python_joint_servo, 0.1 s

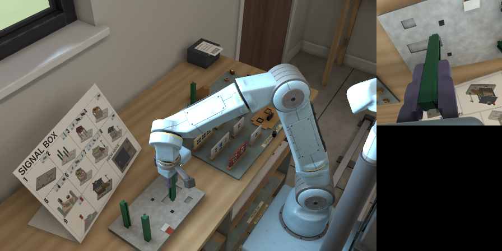R joints -25 16 19 102 -27 75 28, 402 292 150, -1 0 -100, 5 100 -1, 15. Torso joints 404. Base. Camera -74 863 1062, 43 -60 -68, -82 -58 0
arm.servo_j([-0.443, 0.283, 0.329, 1.774, -0.466, 1.307, 0.485])
arm.gripper.move(0.015)
torso.move(0.404)
base.move(0.000, 0.000, 0.000)

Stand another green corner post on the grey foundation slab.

arm.servo_j([-0.467, 0.312, 0.341, 1.810, -0.457, 1.230, 0.514])
arm.gripper.move(0.008)
